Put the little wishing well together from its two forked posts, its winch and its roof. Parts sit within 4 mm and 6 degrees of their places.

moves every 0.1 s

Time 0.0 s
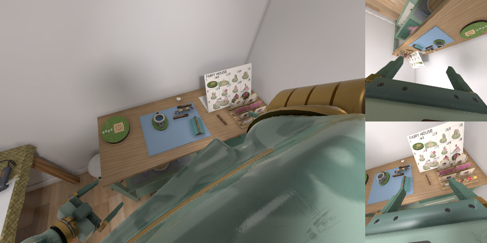C554 R597643373474561575595502531110e594592264 L431642279534559573420478555110e430607168

hold
B502499500
B507496500
B514493501
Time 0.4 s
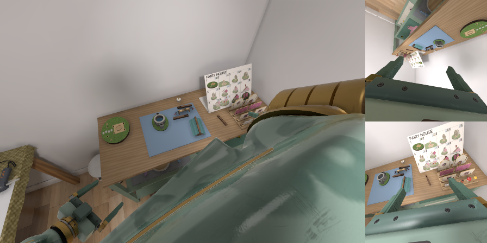C554 R597643374474560575595502531110e593593265 L431641279534559573420478555110e430607169

B521490501
R499501503 B527487502
B531484502
B534482502
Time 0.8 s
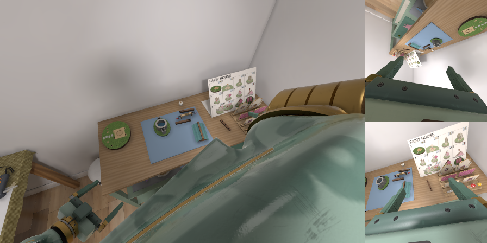C554 R597643373474561575595502531110e594592264 L431642279534559573420478555110e430607168

B536482502
B537482502
B535483502
B532484502
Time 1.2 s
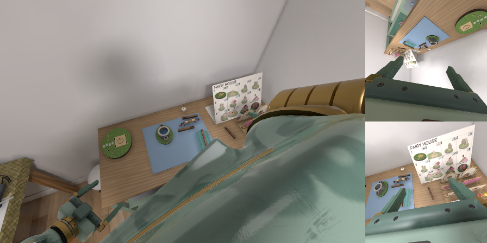C554 R597643373474561575595502531110e594592262 L431642279534559573420478555110e431607166

B528486502
L501499498 B523488501
B517491501
B510495500
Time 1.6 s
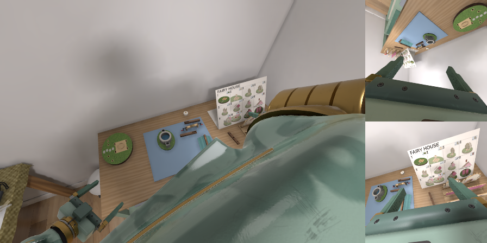C554 R597643373474561575595502531110e594592264 L431642279534559573420478555110e430607168

hold
hold
hold
hold
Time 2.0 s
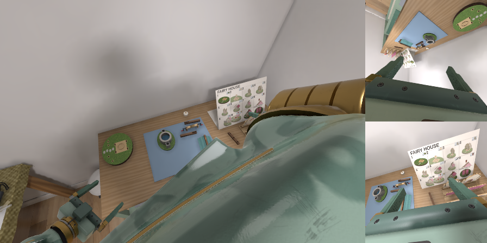C554 R597643374474561575595502531110e593592265 L431641279534559573420478555110e430607169

hold
hold
hold
hold
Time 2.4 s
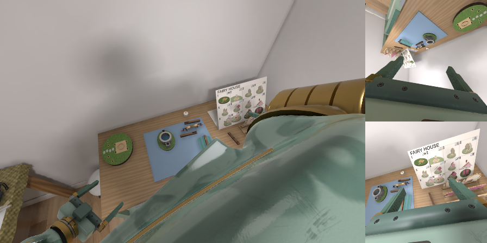C554 R597643373474561575595502531110e594592264 L431642279534559573420478555110e430607168

hold
hold
R494502500501497497500 L495503499500502504500
R486505500501493492500 L488508498500504509500
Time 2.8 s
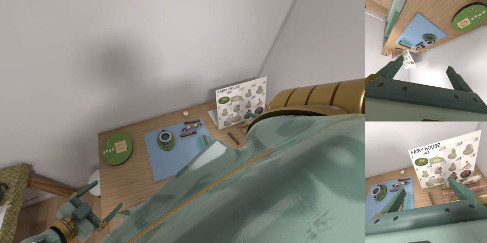C554 R596643373474561575595500532110e593593264 L431642279534560573421476556110e429607168

R475508499502487486500 L477514495500507516500
R465511499503481480500 L468520494500510522500
R458514499504477477500 L462524493500513527500
R454516499505475475500 L459527491499515529500
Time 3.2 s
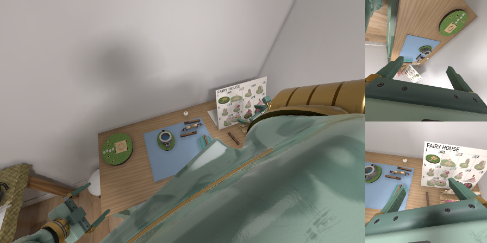C554 R580649373472566570576471558110e591595265 L416651276522570568444452567110e424605169

R453517498505474475500 L458527491498516530500
R452517498505473475500 L456526491497517530500
R453516499505472475500 L457526490495517529500
R453516499505472476500 L457526490494518528500
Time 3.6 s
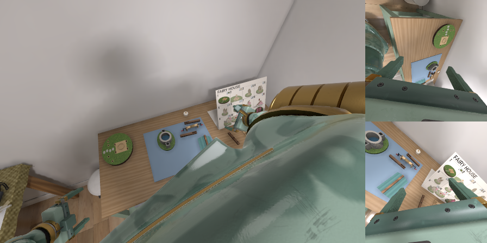C554 R562655373471571565538447576110e587599268 L400661273508578562481440578110e417603171

R453516499506471477500 L458526491492519527500
R454517498506471478500 L457526490491519526500
R454517498505471479500 L457525490490519525500
R452516498505470479500 L457525490489520525500
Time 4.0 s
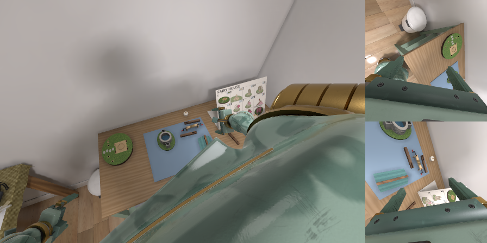C554 R540664372469576557478436574110e583602275 L380674269490586550531455584110e411602177

R452516499506469479500 L457525490488521524500
R453516499506469480500 L458525490486521523500
R453516498506469481500 L461523491486520521500
R454516498506469482500 L466520492487518518500
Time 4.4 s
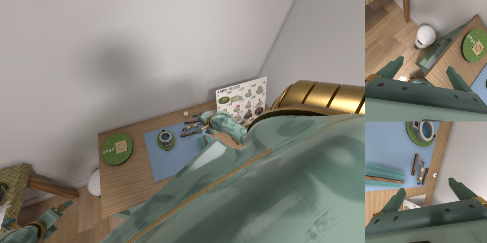C554 R522670372468580550436442551110e578605287 L364683265477589540562482576110e406600186

R453516498507468483500 L474515493490513513500
R454516498507467483500 L484509496494508508500
R453516498507467484500 L493504498497504504500
R453515498506467484500
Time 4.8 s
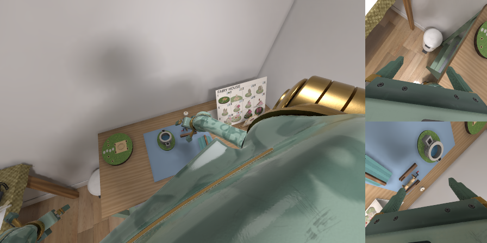C554 R499678371466584542408462501110e570606300 L356688264470589534574499567110e404600192

R453516498506467485500
R454516498507467486500
R453516498507466487500
R453515498507466488500
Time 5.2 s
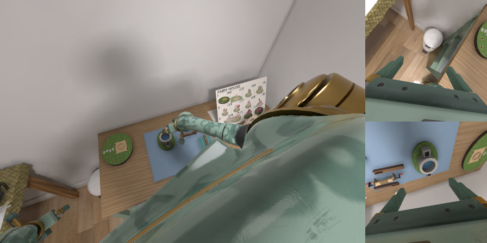C554 R479685371465587534413484453110e554605313 L356688264470589534574499567110e404600192

R456514498506468489500
R461512498506471490500 L500500500
R471509498504478493500
R483505498503486496500
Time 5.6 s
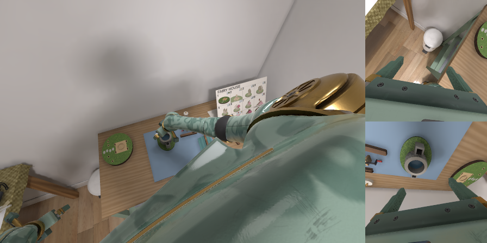C554 R465690371465589527436498423110e537603320 L357688264470589534574499568110e405600192

R492502499501493498500
hold
hold
hold
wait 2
